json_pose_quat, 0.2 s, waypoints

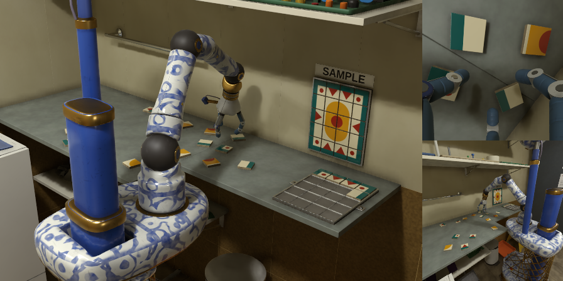R 549 233 57, 9 25 -96, 98 17 14, 69, tips 0 -43 146, 37 21 147, -37 21 147. Base. Camera -816 -1154 838, 63 67 -39, 73 -68 1
{"arm": {"position": [0.549, 0.233, 0.057], "rotation": [0.043, -0.633, -0.763, -0.126], "gripper": 0.069, "thumb": [0.000, -0.043, 0.146], "index": [0.037, 0.021, 0.147], "middle": [-0.037, 0.021, 0.147]}, "base": [0.000, 0.000, 0.000]}

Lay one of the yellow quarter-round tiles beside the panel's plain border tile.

{"arm": {"position": [0.550, 0.358, 0.056], "rotation": [0.054, -0.624, -0.766, -0.148], "thumb": [0.000, -0.043, 0.147], "index": [0.037, 0.022, 0.147], "middle": [-0.037, 0.022, 0.147]}}
